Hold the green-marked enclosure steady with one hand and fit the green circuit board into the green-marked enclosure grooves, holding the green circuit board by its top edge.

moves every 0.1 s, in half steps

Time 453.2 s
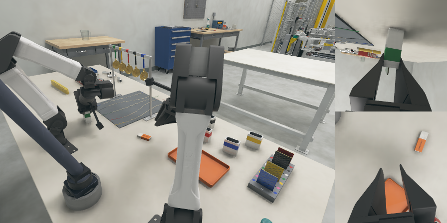C528 R493590394453588498491497600030 L409613448453559565415490448024

hold
L500504500
hold
hold
hold
L504496499
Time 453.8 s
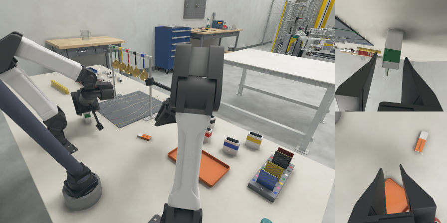C528 R493590394453588498491497600030 L409613448452559566415490448048

L506490495
L512480490499500498500
L515470484497500497500
L517454480492498494500
L516440478486496491500
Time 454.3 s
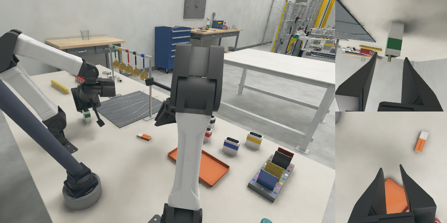C528 R493590394453588498491497600030 L412606445453561564415490448048

L514430480482496489500
L511430482481498487500
L508440488482500489500
L505458493488500492500
L502476496
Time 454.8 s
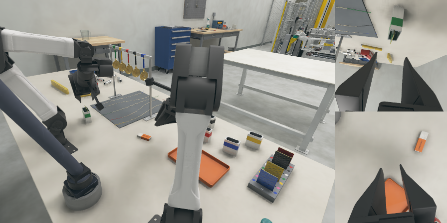C528 R493590394453588498491497600030 L414593442458572555416491447048

hold
L500498497497500500500
hold
hold
hold
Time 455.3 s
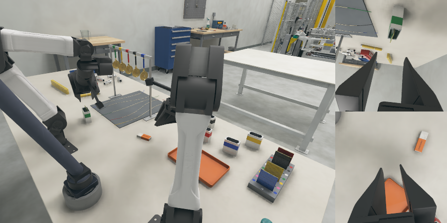C528 R493590394453588498491497600030 L414592442458572555416491447048

hold
hold
hold
hold
hold
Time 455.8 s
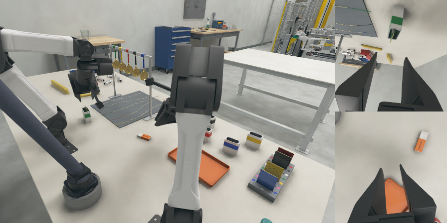C528 R493590394453588498491497600030 L414592442458572555416491447048

done
